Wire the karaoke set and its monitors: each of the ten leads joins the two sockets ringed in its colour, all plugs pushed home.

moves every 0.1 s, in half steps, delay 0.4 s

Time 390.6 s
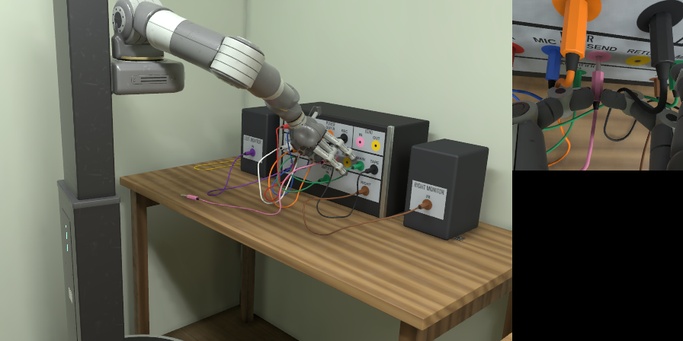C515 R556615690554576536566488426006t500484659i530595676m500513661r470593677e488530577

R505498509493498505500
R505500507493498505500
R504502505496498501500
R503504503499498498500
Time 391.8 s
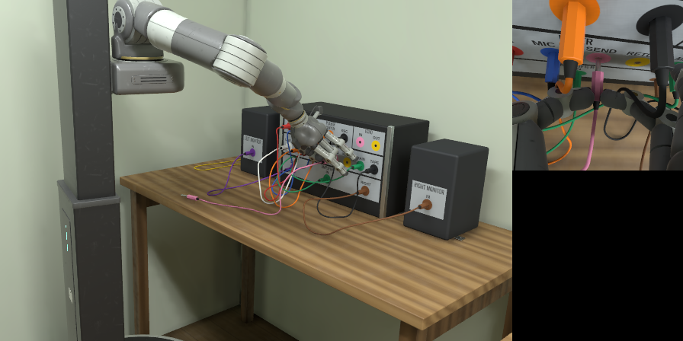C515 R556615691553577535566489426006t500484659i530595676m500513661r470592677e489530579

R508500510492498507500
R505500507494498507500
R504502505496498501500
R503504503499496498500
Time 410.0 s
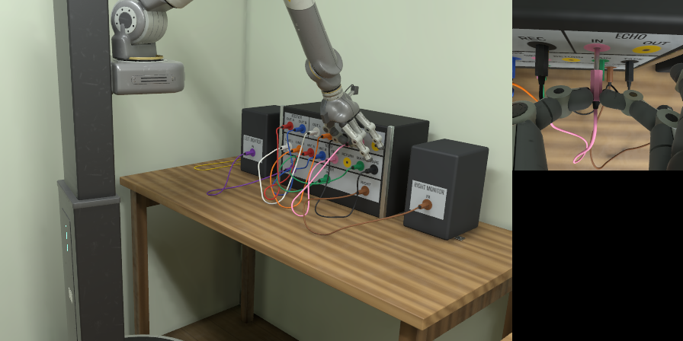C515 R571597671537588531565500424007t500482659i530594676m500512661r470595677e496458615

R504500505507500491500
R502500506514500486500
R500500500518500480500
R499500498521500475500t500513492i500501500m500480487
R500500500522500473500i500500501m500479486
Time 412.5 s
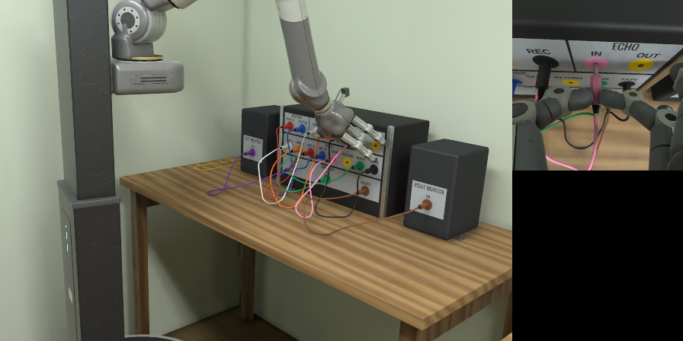C515 R574596673557566548565499424007t500482659i530594677m500512661r470595677e500460622

hold
hold
R507498508497500503500
R510496509496500506500
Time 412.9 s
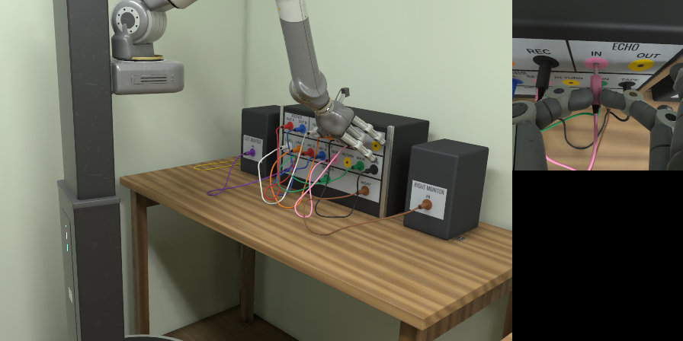C515 R573596673557567548565500424007t500482659i530594677m500512661r470595677e499459622

R511498511494500507500
R508502510494500507500
R504504505497500503500
R505504502501500497500
R505504502505500496500
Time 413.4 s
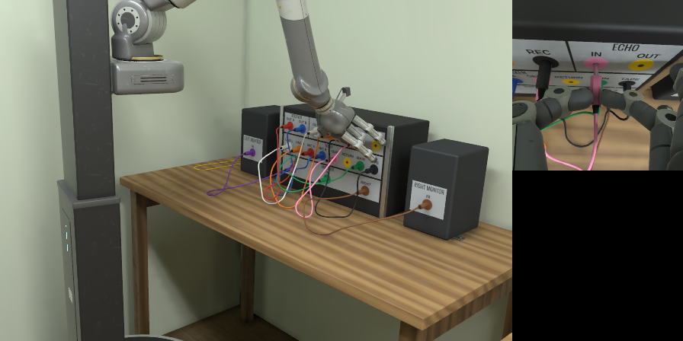C515 R574596673555569547565500424007t500482659i530594677m500512661r470595677e499458623

R505502502505500496500
hold
R503502503498500501500
hold
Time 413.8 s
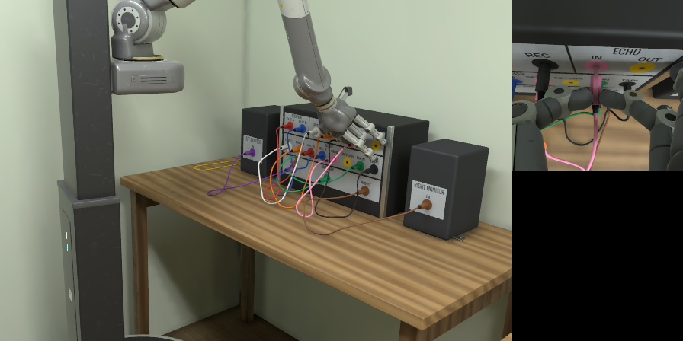C515 R574596673554571545565499424007t500482659i530594677m500512661r470595677e499458624

hold
hold
R500500500
hold
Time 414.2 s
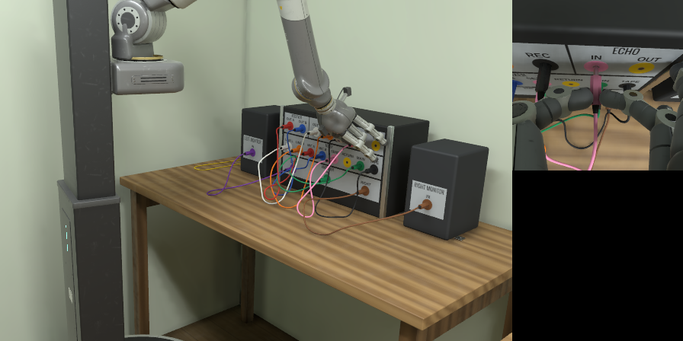C515 R574596673555569547565500424007t500482659i530594677m500512661r470595677e499459623

hold
hold
Rt500519488m500471479
Rt500508496m500487493
Rt500499500m500500501
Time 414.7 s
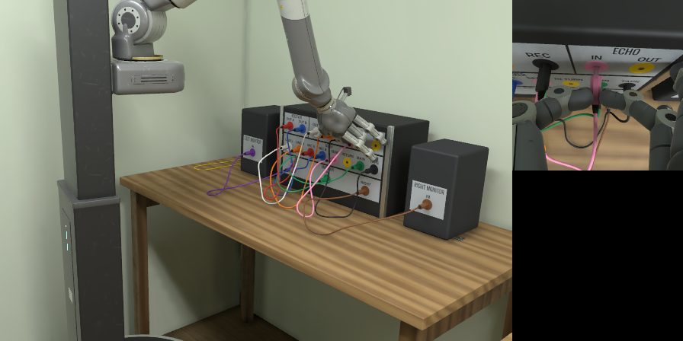C515 R574596673555569546565500424007t500482659i530594677m500512661r470595677e499458623

Rt500498500m500502500
Rt500496500m500504500
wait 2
Rt500501499i500515492m500502499r500515492
Rt500502499i500519489m500501499r500519490
R494494496i500519489r500518489
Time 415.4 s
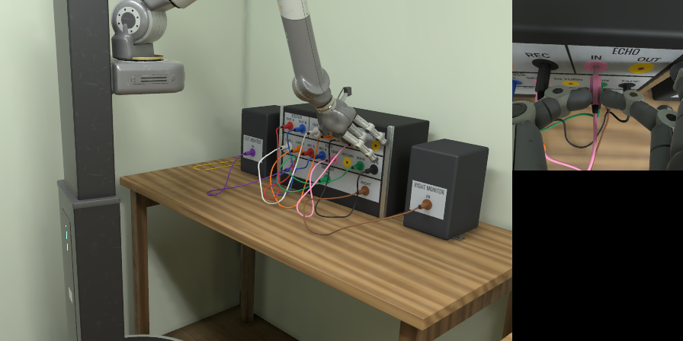C515 R574596673555569546565500424010t500481659i530594677m500514661r470595677e499458623

R488490490t500502500i500516489r500513491
R479492484i500512491r500510492
R475500479500498500500t500501500i500507494r500509493
R478512482i500504496
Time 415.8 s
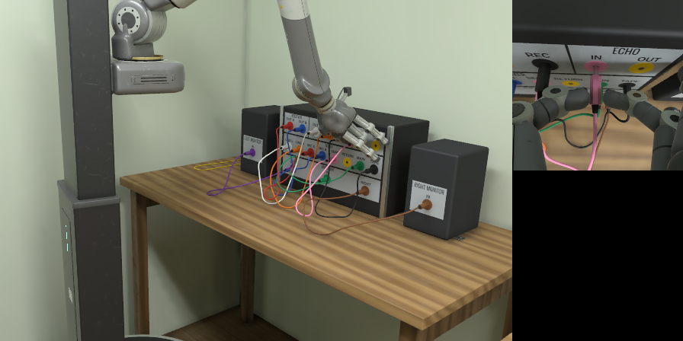C515 R574596673555569546565500424014t500480658i530606671m500516661r470607671e499458623

R487518488
R492514496501498502500i500503497r500502498
R496506500i500505496
R499500498500500500500
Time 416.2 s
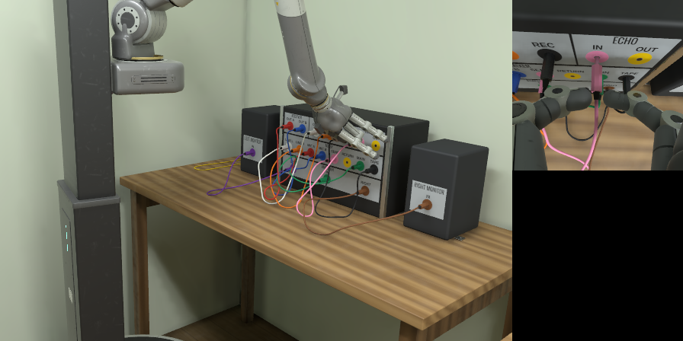C515 R570595669555569547565499424012t500481658i530622659m500516660r470622660e497457620

R500500500i500503497
hold
hold
hold
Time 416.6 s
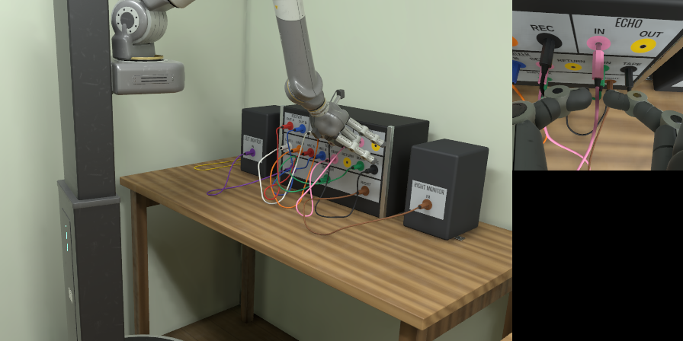C515 R568598669554570547566500425012t500481658i530622659m500516660r470624657e498458619

Rt500505500m500495500
hold
Rt500505500m500494500
Rt500504500m500494500
Rt500504500m500495500
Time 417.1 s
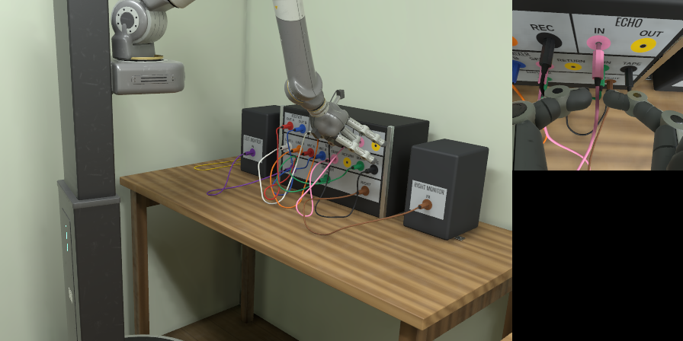C515 R568598669554569547566500425012t500481658i530625657m500516660r470624657e498458619

Rt500504500m500494500
R503500501t500505499m500494499
R509500507t500502498m500495497
R514500514t500511493i500495504m500483488r500496504
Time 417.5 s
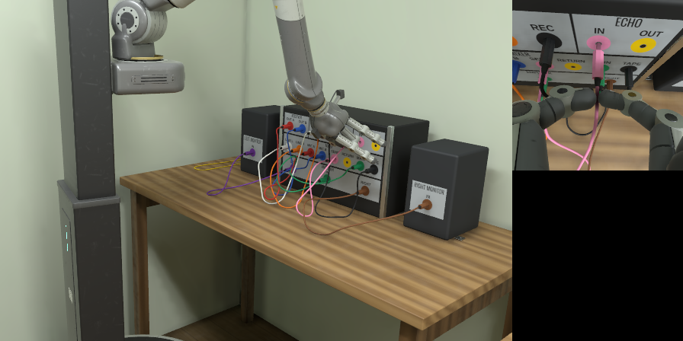C515 R568598669554569547566500425000t500487658i530625656m500510661r470624657e498458619

R518498519t500518488i500493506m500472479r500493506
R524498523t500521485i500493506m500467474r500493506
R529498526i500492506r500492506
R526500524i500492506m500468475r500492506
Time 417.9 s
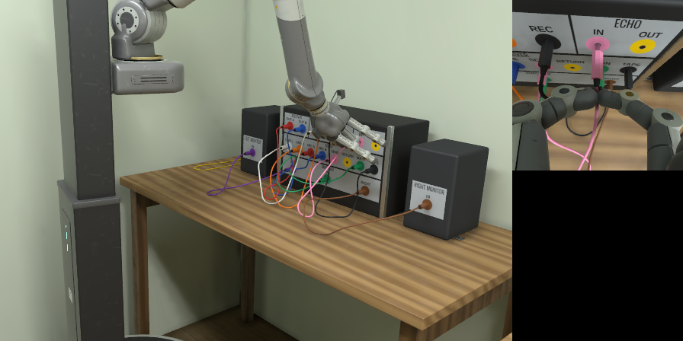C515 R569598669554570547566500425000t500488659i530625657m500508661r470624657e498458619

Ri500492506r500492506
Ri500492505r500492505
Ri500492505r500492505
Rt500519487i500492505
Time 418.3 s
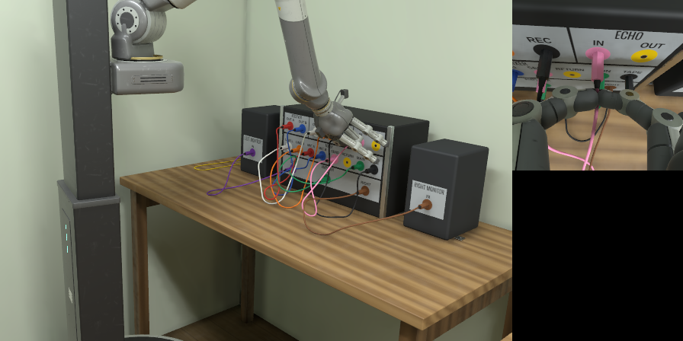C515 R571598671554570547566500424000t500489657i530615664m500508660r470615665e499459621

Ri500492505r500494503
Ri500493504
Ri500496502r500496502
Rr500495502
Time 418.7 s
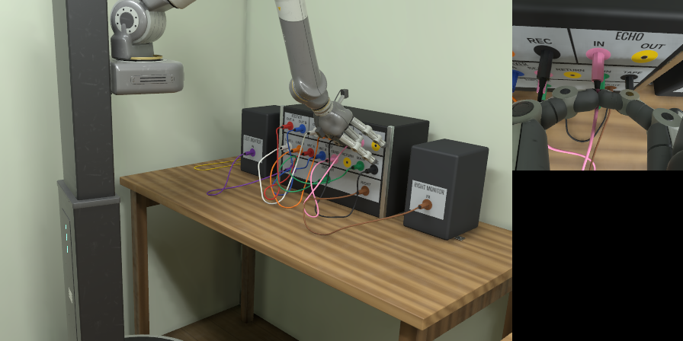C515 R571598672554570547566500424000t500489657i530605672m500508660r470605672e499459621

Ri500499500
Ri500498500r500496502
Rr500497501
R516498513t500518489i500500499m500469477r500499500
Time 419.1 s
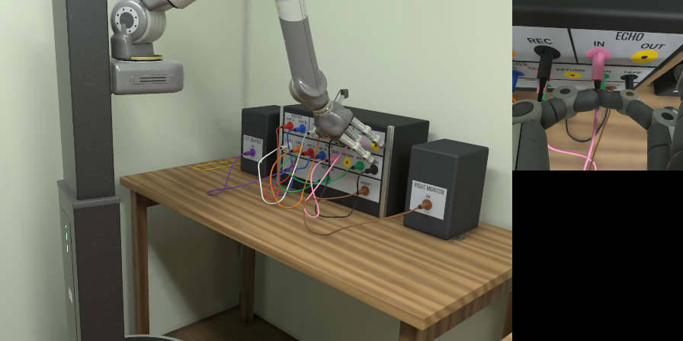C515 R571598672554570547565500424000t500489657i530598675m500509660r470599674e499459621

R507498506t500508494i500511495m500482487r500511494
R500498500t500494500i500521488m500502496r500521488
R499500498t500487501i500522486m500513499r500520488e500496506
R492496495498500501500t500487501i500516489m500514500r500516489e496490506
R477488483496500506500i500510492r500512491e482476498
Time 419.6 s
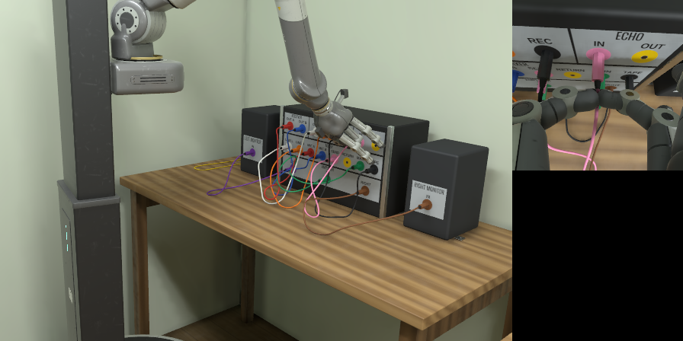C515 R571598671554570547566500425000t500489657i530599674m500508661r470597675e499459621

R463478471493500509500t500496501m500504501e470462494
R457474465491500510500t500499500i500502498e464454490
R452476475491500510500r500501499e466456496
R449484496493500509500e474462516
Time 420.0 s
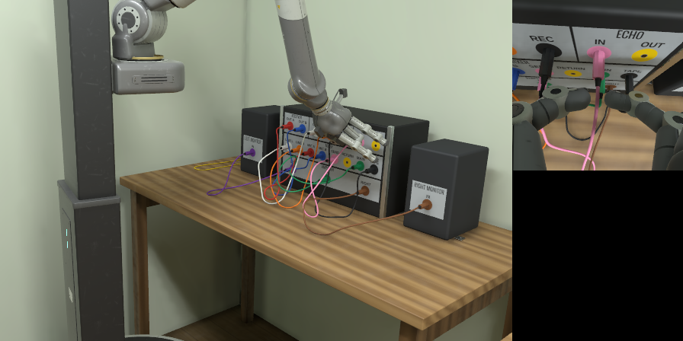C515 R570597671554570547566500425019t500478657i530622660m500520660r470619662e499458621

R441492520495502508500i500503497
R429500544493504509500i500503497
R421506557489506511500r500502498
R419508564489506511500
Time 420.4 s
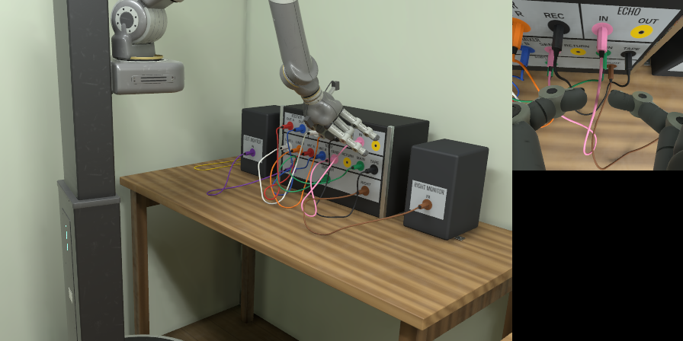C515 R558591664548577541565500424023t500476657i530622659m500522660r470624658e490447622

R418510567489504511500
R420510566489504511500
R420510566490504512500e468486604
R421512568490504512500e464490603
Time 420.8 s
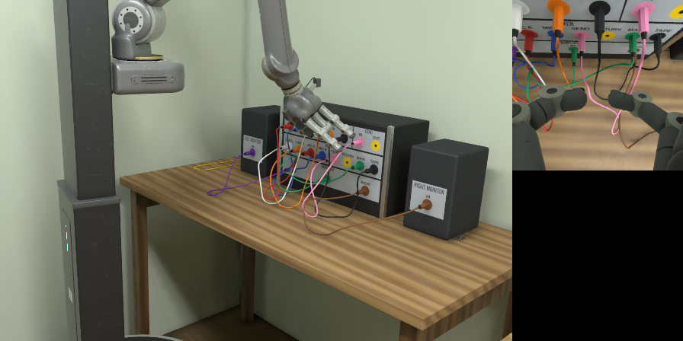C515 R541592676544583534562499422023t500476657i530622659m500522660r470623659e487440639

R423510569491506510500
R425510567491504510500
R427510566491504510500
R427508568491504510500
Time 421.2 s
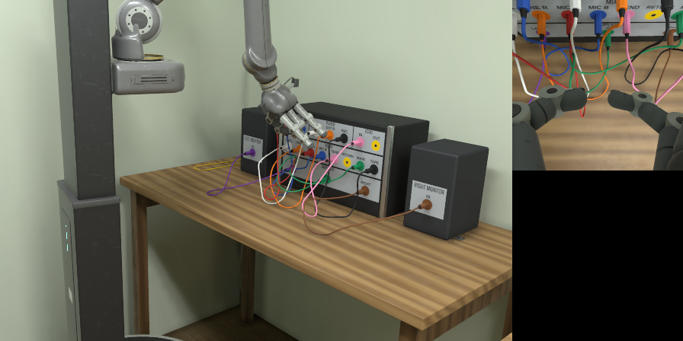C515 R523595690538589526560499420023t500476657i530622659m500522660r470623659e480437662

R427506568491502510500
R430506565493502509500
R434506563493502509500
R437506564494500507500
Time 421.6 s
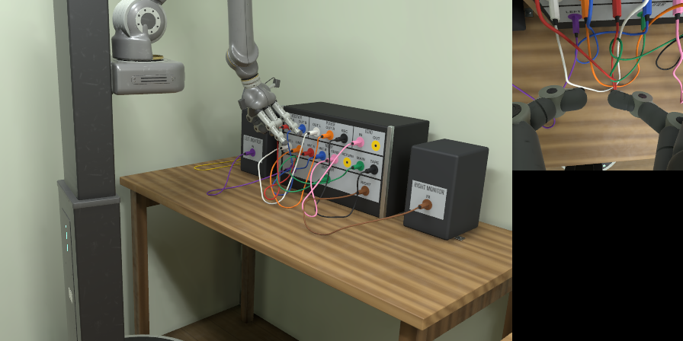C515 R506597705532593519557497418023t500476657i530622659m500522660r470623659e469436681

R437504564494500507500
R437504566494500507500
R440506567495500504500
R442508573495500504500
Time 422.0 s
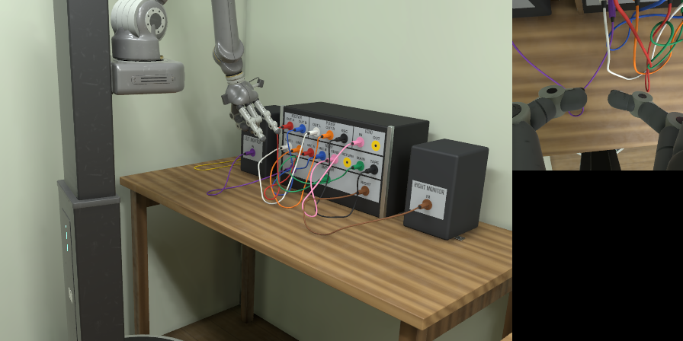C515 R493598718527595514556497417023t500476657i530622659m500522660r470623659e458436693

R442510579
R444512585498498501500
R449518587497498499500
R453522590
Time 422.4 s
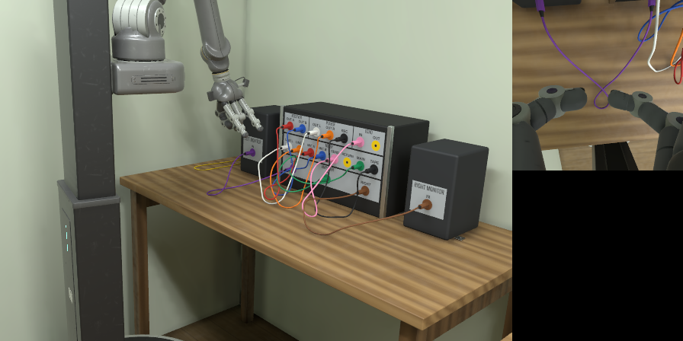C515 R477600735522597509555495417023t500476657i530622659m500522660r470623659e435440709

R458524593499498498500
R464528592500496496500
R469532593502496495500
R473534593504498494500
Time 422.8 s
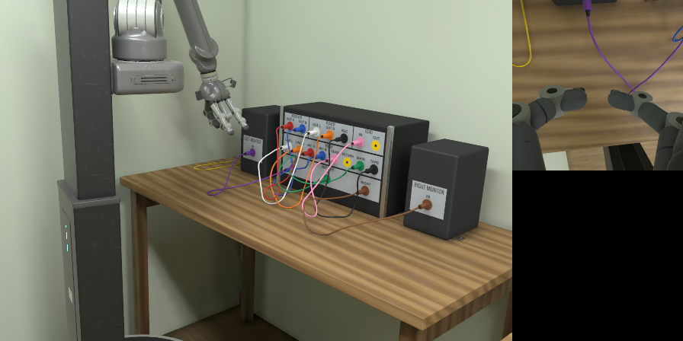C515 R466604754522597508556494417023t500476657i530622659m500522660r470623659e414449719

R477538592504498494500
R479542591504498494500
R483546592504498494500e473580525
R489550590504498494500e484588525
